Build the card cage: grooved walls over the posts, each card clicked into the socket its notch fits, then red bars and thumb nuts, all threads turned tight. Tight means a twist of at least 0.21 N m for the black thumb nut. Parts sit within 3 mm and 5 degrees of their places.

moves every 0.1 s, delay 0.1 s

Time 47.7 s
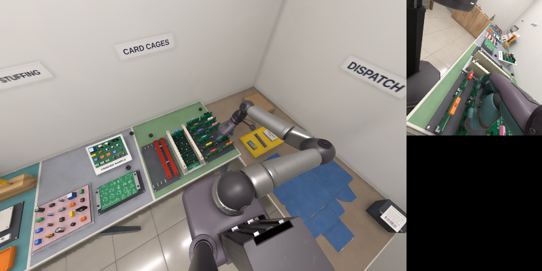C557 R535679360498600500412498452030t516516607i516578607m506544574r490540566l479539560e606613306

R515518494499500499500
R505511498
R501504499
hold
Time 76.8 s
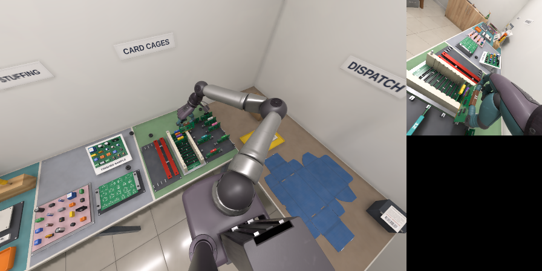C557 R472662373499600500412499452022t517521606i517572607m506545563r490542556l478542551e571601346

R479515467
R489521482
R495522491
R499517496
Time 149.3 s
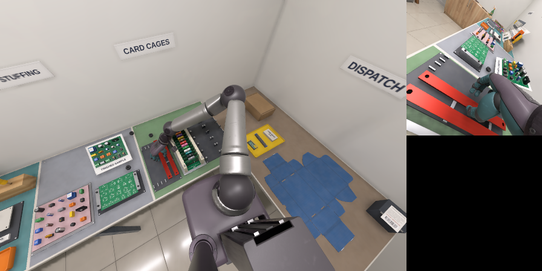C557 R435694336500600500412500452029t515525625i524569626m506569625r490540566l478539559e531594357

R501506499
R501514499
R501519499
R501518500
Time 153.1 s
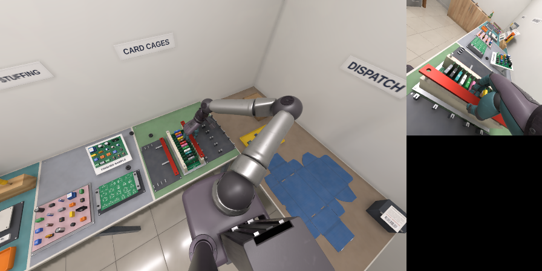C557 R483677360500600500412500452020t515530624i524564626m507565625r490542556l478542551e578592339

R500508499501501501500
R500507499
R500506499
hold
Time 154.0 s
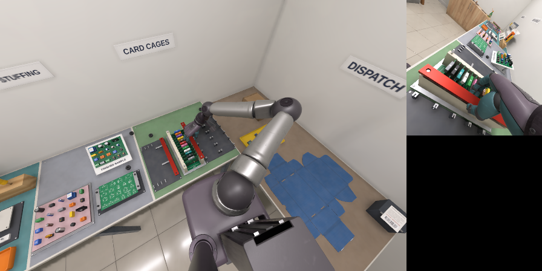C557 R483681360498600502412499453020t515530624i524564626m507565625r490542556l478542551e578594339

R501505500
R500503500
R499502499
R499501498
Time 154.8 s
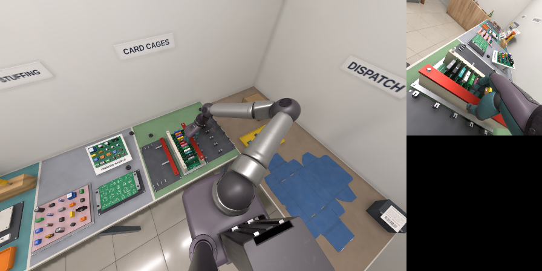C557 R483683360498600502412499453020t515530624i524564626m507565625r490542556l478542551e578595339

R500501501
R499501500
R499501500
R500501498
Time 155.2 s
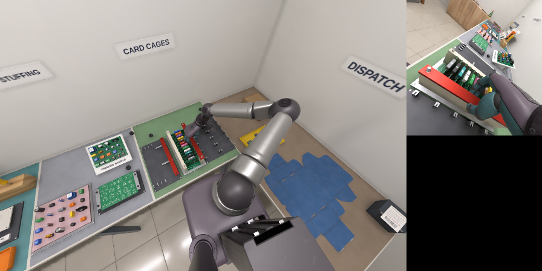C557 R483683360498600502412499453020t515530624i524564626m507565625r490542556l478542551e578596339

hold
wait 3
R500501499
R500502499t501513497i499493498m499493498
Rt500505499i500498499m500498499
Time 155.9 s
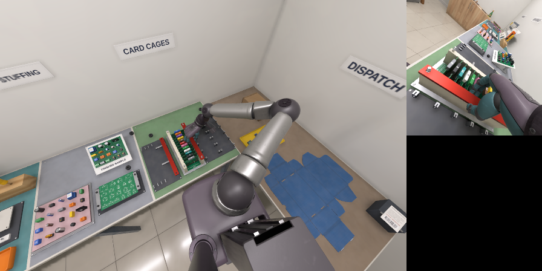C557 R483684360498600502412499453021t515529625i524564626m506565625r490542556l478542551e578596340

R500502499t500499500i500501500m500501500
Rt500497500i500504500m500503500
Rt500496500i500505500m500505500
hold
Ri500502500
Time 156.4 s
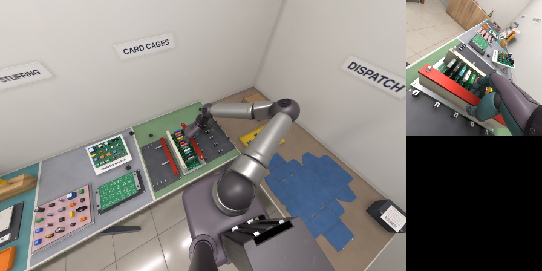C557 R483684360498600502412499453028t515525625i524569626m507566624r490542556l478542551e578596340

Rm501505501
R499498498
R498487497m501505501
R492474495t500494500i500506500m500511501r500499502l500499501
R474470488t500493500i500507500m500510501r500499504l501498503e486482505
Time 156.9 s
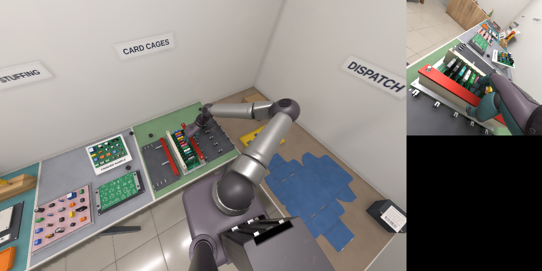C557 R483683360498600502412499453030t515525625i524570626m507570625r490542556l478542551e578596339

R453475481500499499500m499505500l501498506e470482516
R436483473m499500500r500499506l500499504
R427488470499499499500
R425493468499500499500r500499505l500500502
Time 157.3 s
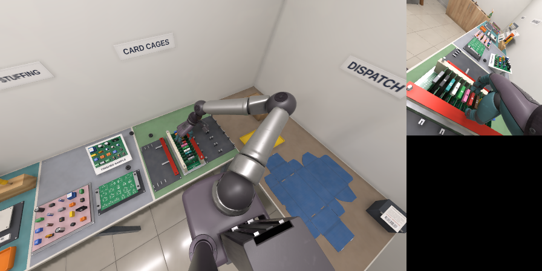C557 R468675354499600501412500452044t515518625i524577626m506577626r490541562l478540556e565588346

R428498469r500500502
R442512474r500500502
R459526481l501500501
R478538489e471522514
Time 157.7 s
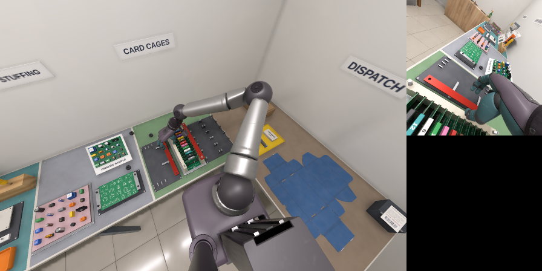C557 R448674346500600501412501452044t515518625i524577626m506577626r490540565l478540558e549585351

R490544495l501500501e482531513
R498543498e489530510
R500537499500500500500l500499501
R501524499
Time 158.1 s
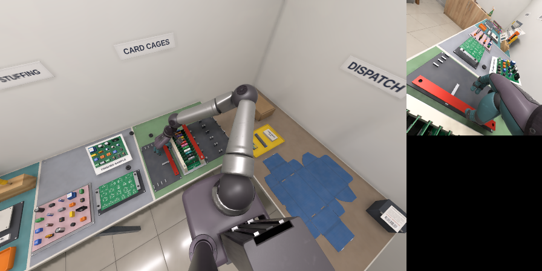C557 R442688343500600500412500452044t515518625i524577626m506577626r490540566l479540559e541593355

R501512499
hold
hold
hold
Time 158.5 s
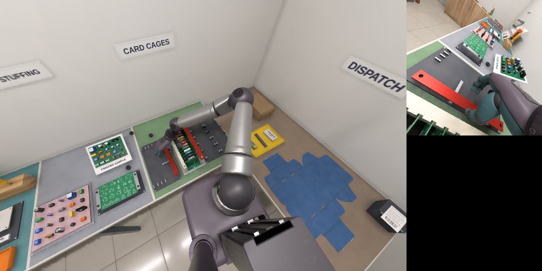C557 R442694343500600500412500452044t515518625i524577626m506577626r490540566l478539560e540597357

R501507499
R501514499
R501519499
R500518499
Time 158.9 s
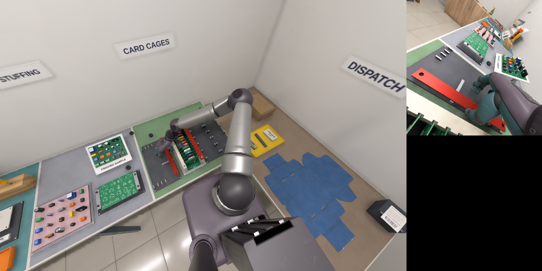C557 R442697343500600500412500452044t515518625i524577626m506577626r490540566l478539560e539599357

R501513499
hold
hold
Rt500505500i500494500m500494500
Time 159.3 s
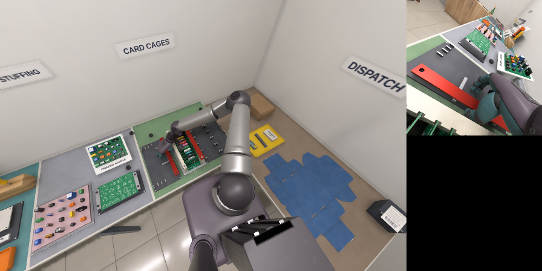C557 R442701343500600500412500452044t515518625i524577626m506577626r490540566l478539560e538601358

hold
Rt500505500i500494500m500494500
Rt500500499i500494500m500494500
Rt500499500i500494500m500494500
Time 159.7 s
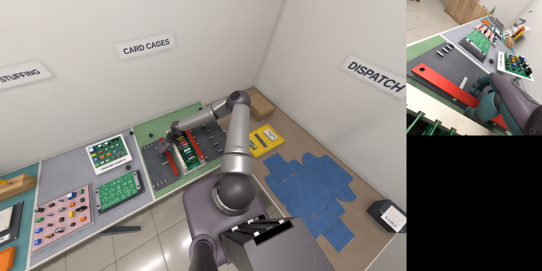C557 R442701343500600500412500452033t515522625i524570626m506570626r490540566l478539560e538601358

Ri500494500m500494500
Ri500494500m500494500
Ri500494500m500494500
Ri500494500m500494500
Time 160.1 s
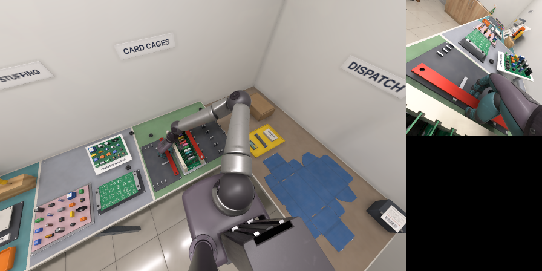C557 R442701343500600500412500452027t515521625i524563626m506563626r490540566l478539560e538601358

Ri500494500m500494500
Ri500493500m500494500
Rt500506499i499497499m500498499
Rt501514498i499496498m500497498r500500498l501501499
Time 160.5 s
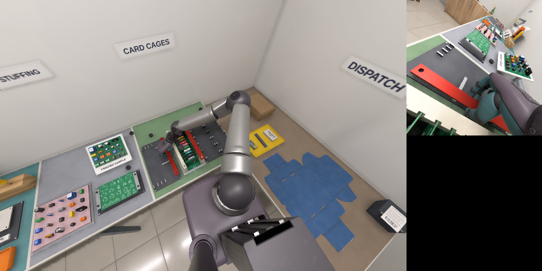C557 R442701343500600500412500452022t515519625i524556626m506557626r490540566l478539560e538601358

Rt502521495i498495497m500495496r500500497l501500497
R500497499t502521495i498492497m499492496l501500497
R500488499t502520495i498489496m499490495r500500497l501500497
R500475499r500500497
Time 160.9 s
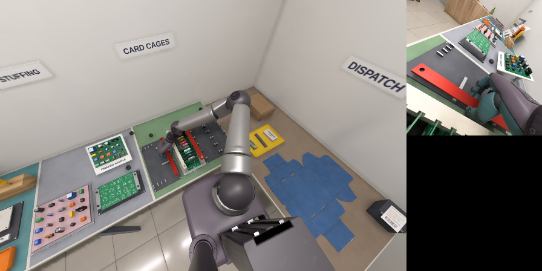C557 R442700343500600500412500452020t515523624i524558626m506558626r490540563l479539557e538601358

R501458499l500500498
R502444499r500500497l500500498
R506437501
R513438503r500501497l500501498e526471486
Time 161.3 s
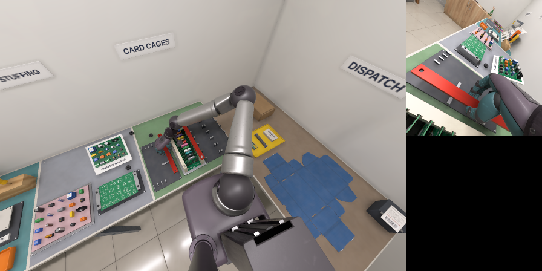C557 R442687343500600500412500452020t515523624i524557626m506558625r490540560l479539554e541593356

R528455508e537483485
R541476512e543495485
R539496512m500490496r500501498l500501499e536503489
R528507508e524507494
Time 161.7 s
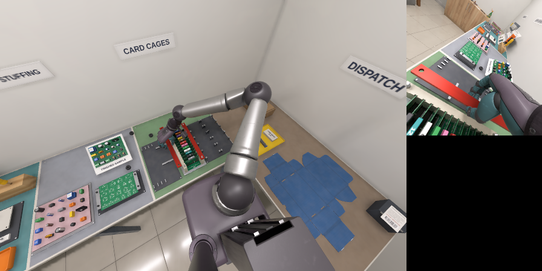C557 R452674347500600501412500452020t515523624i524557626m506558625r490541558l478540552e554586350

R514509504e510507499
Rr500501499l500501499e503504500
hold
hold
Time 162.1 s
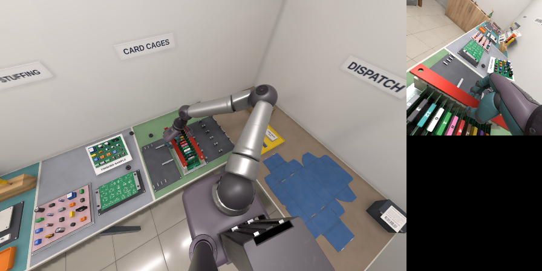C557 R456676348500600500412500452020t515523624i524557626m507558626r490542556l478542551e557588349

hold
hold
R500503499501501501500
R499506498502502502500
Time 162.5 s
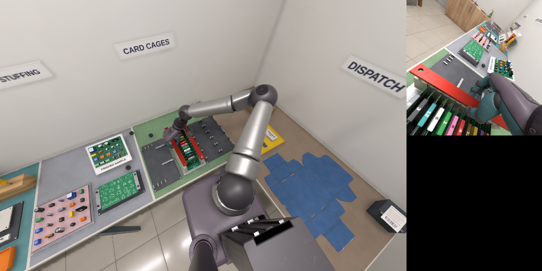C557 R456676348500600500412500452020t515523624i524557626m507558626r490542556l478542551e557588349

hold
R500503498
R500503499
R501504499
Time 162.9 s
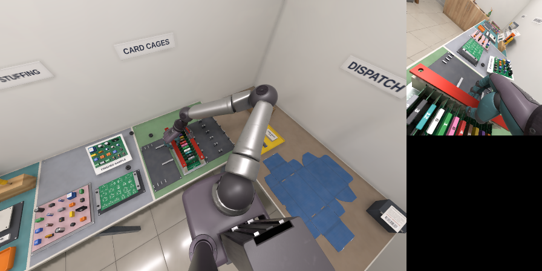C557 R455678348499600502411500454020t515523624i524557626m507558626r490542556l478542551e557588349

R500506499
R500505499
R500504499
hold
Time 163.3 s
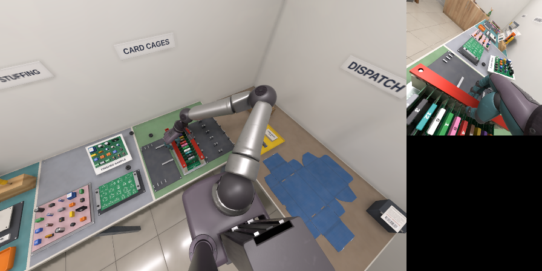C557 R455680348499600502411500454020t515523624i524557626m507558626r490542556l478542551e557589350

hold
hold
R502501500
R502503500500501500500
R501504500
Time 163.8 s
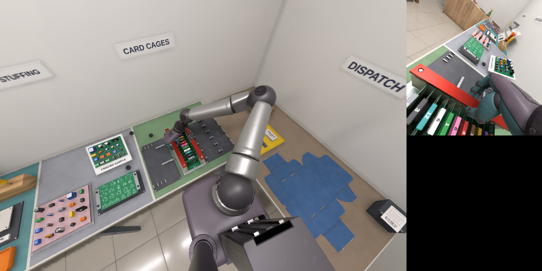C557 R455681348499600502411500454020t515523624i524557626m507558626r490542556l478542551e557590350

R499503500
R499502499
R499501498
R501501497
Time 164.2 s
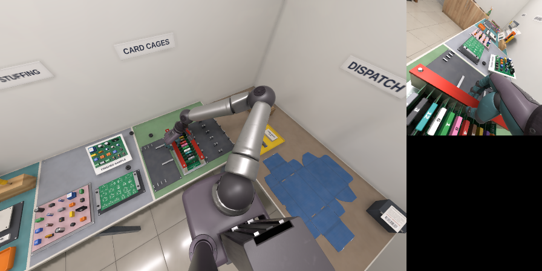C557 R455682348499600502411500454020t515523624i524557626m507558626r490542556l478542551e556590350

hold
R503500499
R502500501
R501501501
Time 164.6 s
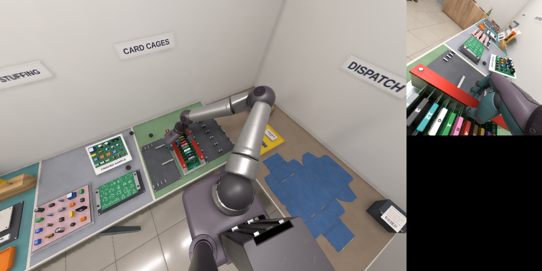C557 R455683348499600502411500454020t515523624i524557626m507558626r490542556l478542551e556590350

R499501500
hold
R500501499
R501500498t503520496i498490497m498489495r499501500
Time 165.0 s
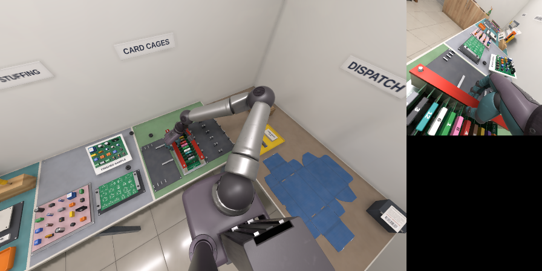C557 R455683348499600502411500454020t515523624i524557626m507558626r490542556l478542551e556591351

hold
hold
hold
R501500499
R500502499t502516496i498493497m500492496
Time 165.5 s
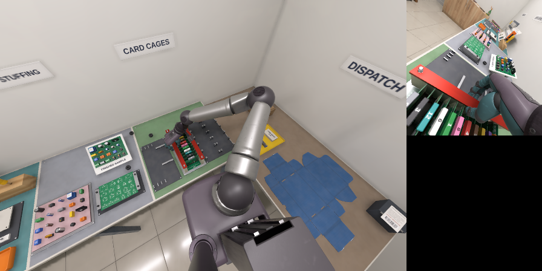C557 R455683348499600502411500454020t515522625i524557626m506557626r490543556l478542551e556591351

Rt501505499i499498499m500497499
Rt500499500i500501500m500501500
R501500500t500497500i500503500m500503500
Rt500495500i500505500m500505500
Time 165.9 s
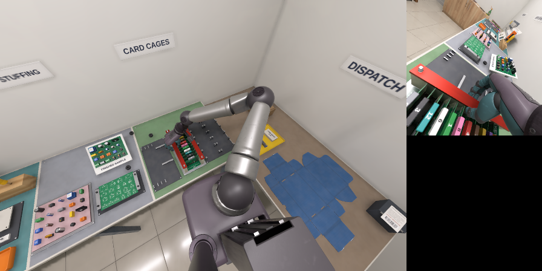C557 R455684348499600502411500454023t515520625i524558626m506559626r490543556l478542551e556591351

Rt500490499i500518499m500517499r500499502l501498502
Rt500496499i500515499m500514499r500498506l501497504
Rt500503499i500509499m500509499r500499504l500499504
R500497499t500506500r500499503l500499503
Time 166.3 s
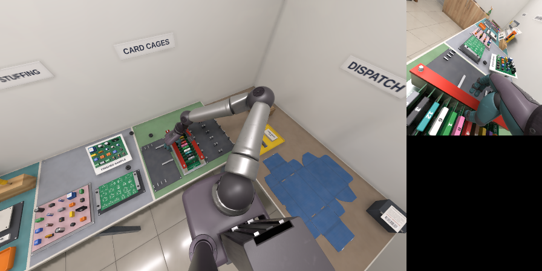C557 R455684348499600502411500454044t515513624i524572625m506572625r490541558l478540553e556591351

R500484499r500500502
R502470503500501500500t500499500i500503500m500503500l501500502
R508465519500506500500r500500502l501500502
R516469538500513500500r500500502
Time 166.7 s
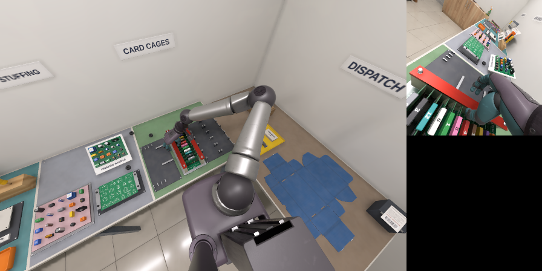C557 R455680348499600502411500455041t515519624i524574625m506575625r490541562l478539556e557589350

R524480559499520500500r500500502l500500502
R529490573499524500500r500500502
R532496580499526500500l500500502e517507494
R533499583500527500500
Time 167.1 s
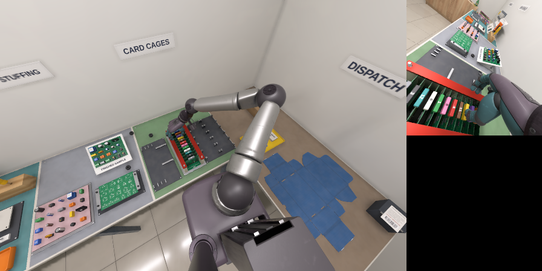C557 R461672364499600501404499472045t515517624i524577625m506577625r490541565l478539559e563585346

R534499584500528500500r500499501
R534499584500528500500
R534499584500528500500
R533499584500528500500
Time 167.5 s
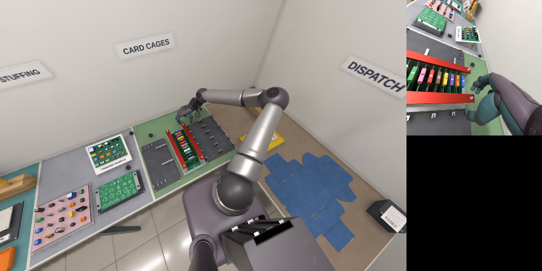C557 R472672392499600500400499503045t515517624i524577625m506577625r490540566l478539560e566588345

R533499584500528500500
R533499584500528499500e481515514
R533500584501528499500
R532504581501527499500
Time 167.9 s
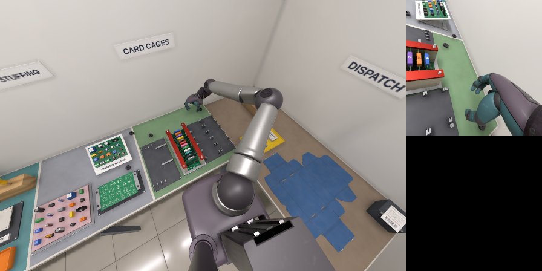C557 R484672423499600500407500537045t515517624i524577625m506577625r490540566l478539560e560593349

R528515571501524500500
R522529556501519500500
R514543535501512499500
R507552518501506499500
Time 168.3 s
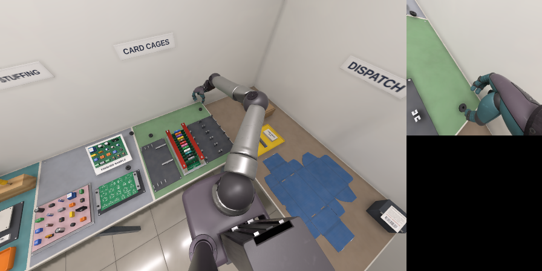C557 R492676444499600499419500558045t515517624i524577625m506577625r490540566l478539560e553600354

R502551506
R500545501
R500529499
hold
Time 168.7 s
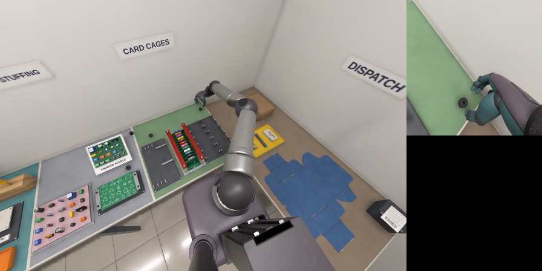C557 R494694449500600500422500563045t515517624i524577625m506577625r490540566l478539560e548613356

R499505498
hold
hold
R500499499
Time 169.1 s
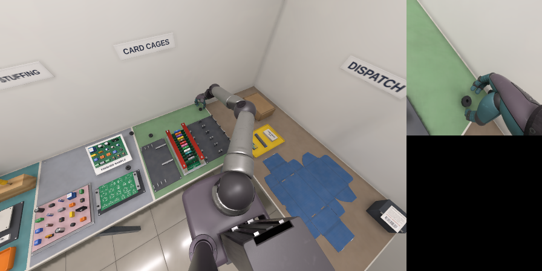C557 R494697449500600500422500563045t515517624i524577625m506577625r490540566l478539560e547614356

R500503499
R500509499
R499516498
R499519498
